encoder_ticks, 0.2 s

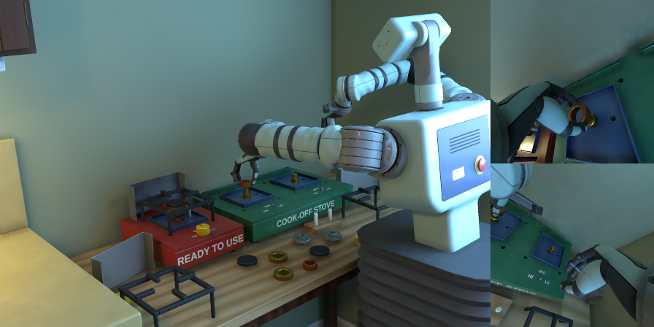R joints 108 55 -80 121 110 -117 147, 471 -101 271, 0 0 -100, 94 -34 0, 16, tips 12 25 104, 20 54 105, 5 53 105. L joints 91 35 -82 74 81 -97 125, 646 112 140, 3 2 -100, -86 -51 -4, 33, tips 13 -15 104, 21 -61 106, 6 -61 105. Torso joints 228. Base. Camera -732 1233 724, 74 -61 -28, -64 -77 -4
3278,2674,1143,3426,3299,720,3726,16,12,25,104,20,54,105,5,53,105,3087,2448,1119,2895,2971,942,3466,33,13,-15,104,21,-61,106,6,-61,105,228,0,0,2048

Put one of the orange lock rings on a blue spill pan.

3278,2674,1143,3426,3299,720,3726,16,13,24,105,20,54,105,5,53,105,3086,2448,1118,2897,2970,942,3468,18,15,-35,100,19,-50,103,5,-51,102,228,0,0,2048
